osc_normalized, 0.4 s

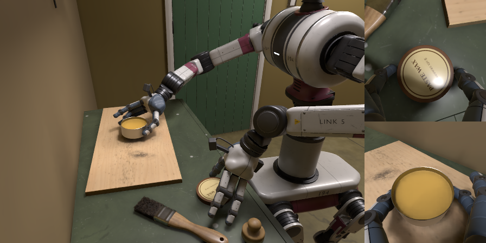R 735 25 51, 69 59 -42, 68 -72 11, 83, tips 0 -55 145, 23 78 145, 0 46 146, -23 79 144. L 536 349 18, 50 -13 -86, -24 -97 1, 98, tips 0 60 145, 23 -103 128, 0 -56 147, -23 -103 128. Camera 701 825 483, -15 -87 -47, -98 18 -2

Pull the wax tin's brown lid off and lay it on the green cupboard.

[0.000, 0.000, 0.000, 0.000, 0.000, 0.000, -0.08, 0.000, 0.000, 0.000, 0.000, 0.000, 0.000, 0.000, 0.000, 0.000, 0.000, 0.000, 0.000, -0.038, 0.012, 0.195, 0.000, 0.000, 0.000, -1.00, 0.000, 0.073, 0.005, 0.000, 0.000, 0.007, 0.000, -0.094, 0.000, 0.000, 0.000, 0.007]
